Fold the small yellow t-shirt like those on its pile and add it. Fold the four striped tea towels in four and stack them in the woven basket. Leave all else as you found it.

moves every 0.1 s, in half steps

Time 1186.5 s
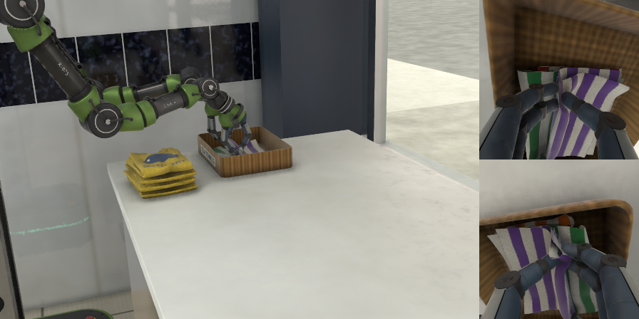C518 R492646720512599509404514476000t500494642i512511644m488511647e396600663 L479646757515599500592486538000t500510645i512491646m488495646e368601746

R486508496 L486508496499500502500
R489506497 L489506497499500502500
hold
hold
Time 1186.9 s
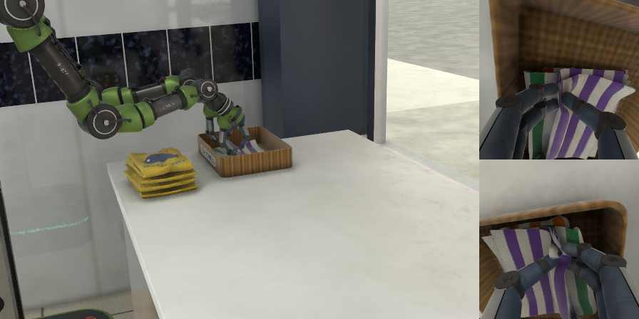C518 R490647719511599509404512476000t500494642i512511644m488511647e395601663 L478647756514599499592488538000t500510645i512491646m488495646e368601746

hold
hold
R498496501499500502500 L498498499501500502500t500478488
R498496499499500504500t500509495i500495498m500487494 L495496497499500504500t500486492i500509495m500511494
R498494499t500492501i500506501m500503498 Lt500503498i500494499m500493499
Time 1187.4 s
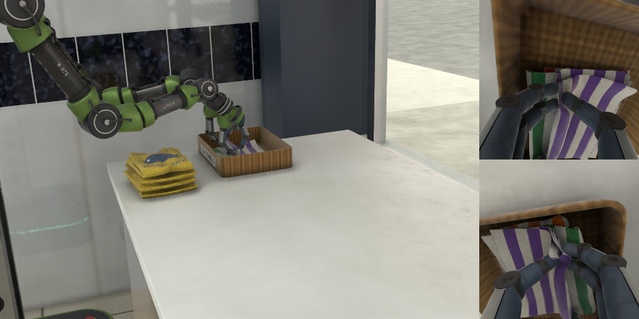C518 R490647719509599508403511476001t500493642i512511644m488512647e395601663 L477647756512599498592489538001t500510644i512491646m488494646e368601746

R498496499499500504500t500479503i500516502m500515500 L496494499499500504500t500516501i500483501m500481500
R498494499499500504500t500477503i500517502m500517500 L498494499499500504500t500520502i500481502m500479501
R496494499499500504500t500482502i500514502m500515501 L498494499499500504500m500481501
R496494499499500504500t500492501i500506501m500507500 L498494499497500505500t500508500i500493500m500490500
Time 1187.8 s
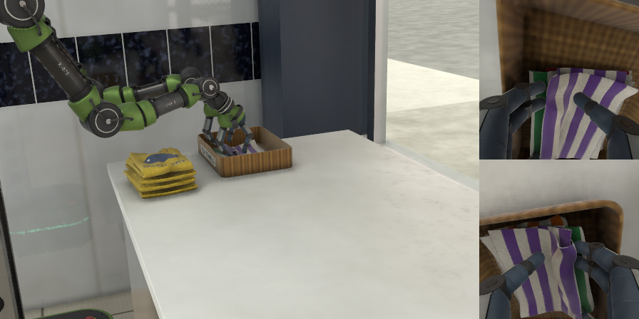C518 R490646719507599508403509476039t500471645i512528647m488527647e396600664 L477646756510599498592492538038t500529646i512473647m488474647e369601746

R495494497499500504500t500498500m500502500 L496494499t500502500m500496500
R497494497497500505500 L496494499499500504500
R497494497497500505500t500501500 L496494499499500504500
R498494499 L496494499499500504500
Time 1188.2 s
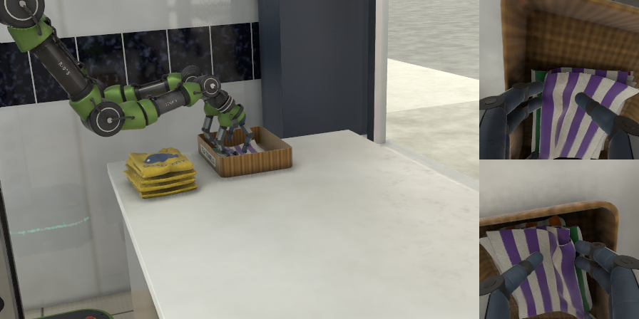C518 R489646719504600507403506476041t500471645i512528647m488528647e397600664 L477646756508600497592494538041t500530645i512472646m488472647e370600746

R496494499499500504500 L496494499497500505500
R496494499499500504500
R496492499499500504500 L496492499
R493482498 L493482498
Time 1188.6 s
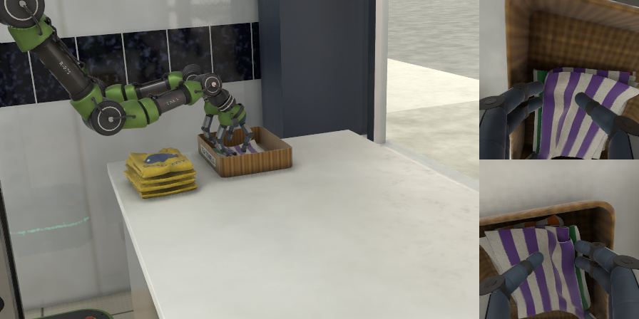C518 R489645719502600506403504476040t500471646i512528647m488528647e398599664 L476645756506600496592496538041t500530645i512472646m488472647e371600746

R491470496499500498500 L491470496
R486456496 L486458494
R481448493 L481446493501500498500
R477436492 L477436492
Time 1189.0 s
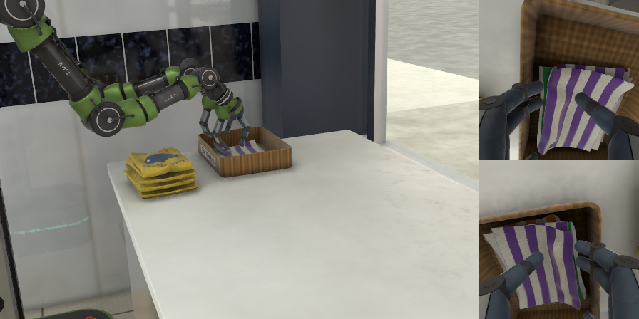C518 R487639718503600506403505476040t500471646i512528647m488528647e397600664 L475639755506600496592495538041t500530645i512472646m488472647e370600746

R475428493 L475428493
R473418491 L473418491
R473416491 L473414491
R479434493 L479434493
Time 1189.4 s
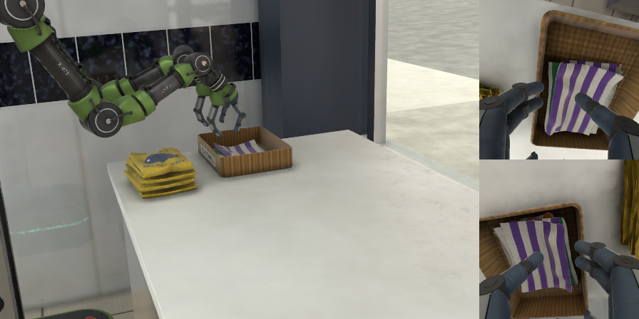C518 R483626717504600506403505476040t500471646i512528647m488528647e396600664 L471627754507600497592495538041t500530645i512472646m488472647e369601745

hold
hold
L498494499
hold
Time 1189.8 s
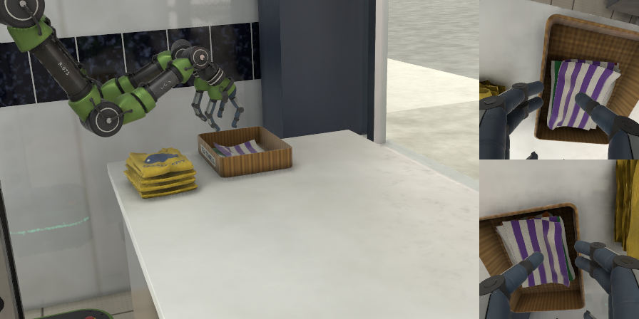C518 R483623717503600506403505476040t500471646i512528647m488528647e396600664 L470623754507600497592495538041t500530645i512472646m488472647e369601745

hold
R484474480501502498500t500496500i500504500m500504500 L475474507502500499500t500504500i500495500m500496500
R470450461501504496500t500487500i500512500m500512500 L454450515503498497500t500513500i500487500m500487500
R457430444500504494500t500480500i500520500m500520500 L435430520505496496500t500521500i500479500m500479500
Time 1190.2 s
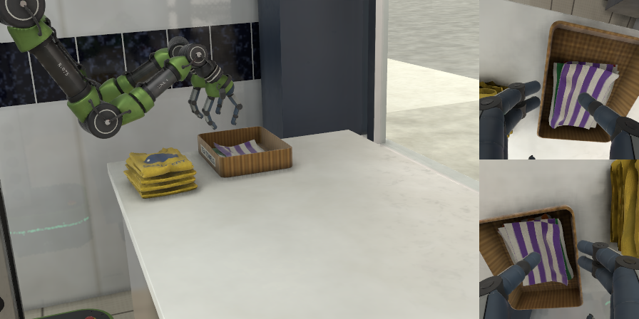C518 R480619714505600507403506477053t500464646i512535647m488534647e395601663 L466619755508600497592494538055t500537646i512465647m488465647e368601745

R451424437498506494500t500475500i500526500m500526500 L427422523505494496500t500526500i500474500m500474500
R450422435498506494500t500476500i500525500m500528500 L424422524505494496500t500526500i500476500m500473500
R452422435498506494500t500473500i500524500m500527500 L426420525505496496500t500524500i500473499m500476500
R455422436498506494500i500515500 L426422525505496496500t500515500
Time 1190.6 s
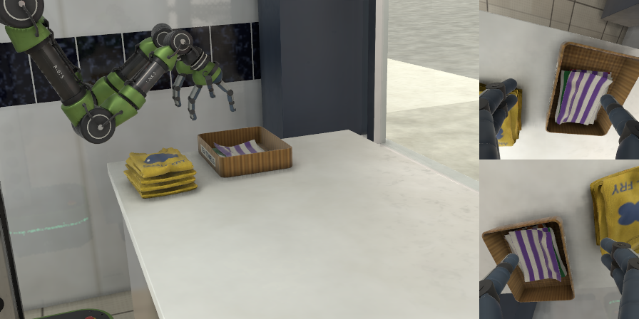C518 R473607704509599506402510480117t500432647i512565648m488568647e392603660 L455607759510599501591490541117t500568646i512433647m488433647e363603746

R453422436498504494500i500511499m500510499 L428420525505496496500t500509500i500488500m500489499
R453422436498504492500t500496499i500506499 L425420523505494496500t500505499
R453426438498504494500 L427424523505494496500
R466446453499504496500 L447446517i500501500
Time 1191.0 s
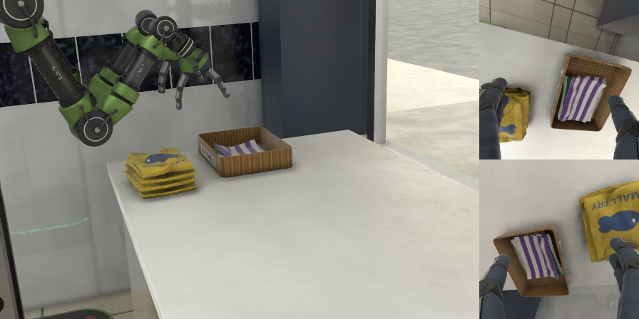C518 R466596694513599505403513482126t500425646i512573647m488573647e390604658 L444595763513599504589487543126t500575645i512425647m488426646e362604747

R480468472i500501500 L467468509t500501500
R490486488
hold
hold
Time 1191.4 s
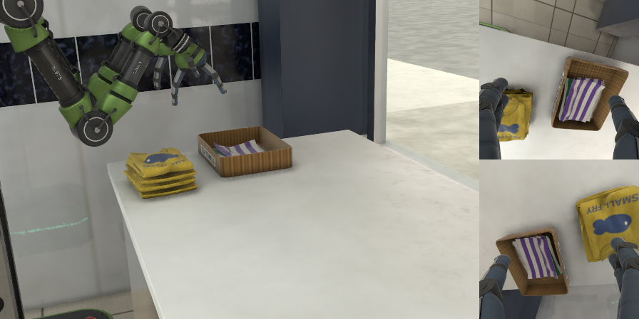C518 R465593692513599505402514483126t500425645i512574647m488573647e390604657 L442593763513599504589487543126t500575645i512426647m488426646e362604747

hold
hold
hold
hold
hold
